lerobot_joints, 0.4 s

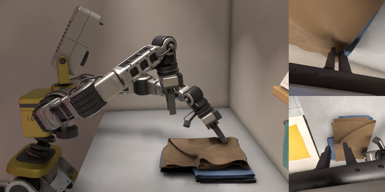R joints 119 45 -87 81 108 -108 30, 474 -251 1023, 9 8 -99, -18 98 6, 32. L joints 93 -4 -94 43 -104 59 -127, 670 -54 837, 55 -17 -82, 5 98 -17, 10. Torso joints 241. Base. Camera 493 -1367 1350, -9 97 -24, 100 8 -4
{"right_j1.pos": 118.5, "right_j2.pos": 45.3, "right_j3.pos": -87.4, "right_j4.pos": 81.1, "right_j5.pos": 107.8, "right_j6.pos": -108.2, "right_j7.pos": 30.3, "right_grip.pos": 29, "left_j1.pos": 93.2, "left_j2.pos": -4.3, "left_j3.pos": -94.3, "left_j4.pos": 43.0, "left_j5.pos": -104.1, "left_j6.pos": 59.1, "left_j7.pos": -127.2, "left_grip.pos": 9, "t1.pos": 240.8, "forward.pos": 0.0, "left.pos": 0.0, "turn_left.pos": 0.0}

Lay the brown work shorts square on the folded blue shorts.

{"right_j1.pos": 118.5, "right_j2.pos": 45.3, "right_j3.pos": -87.4, "right_j4.pos": 81.1, "right_j5.pos": 107.8, "right_j6.pos": -108.2, "right_j7.pos": 30.3, "right_grip.pos": 29, "left_j1.pos": 93.6, "left_j2.pos": -3.8, "left_j3.pos": -94.0, "left_j4.pos": 43.4, "left_j5.pos": -103.5, "left_j6.pos": 60.1, "left_j7.pos": -127.8, "left_grip.pos": 5, "t1.pos": 240.9, "forward.pos": 0.1, "left.pos": 0.0, "turn_left.pos": 0.0}
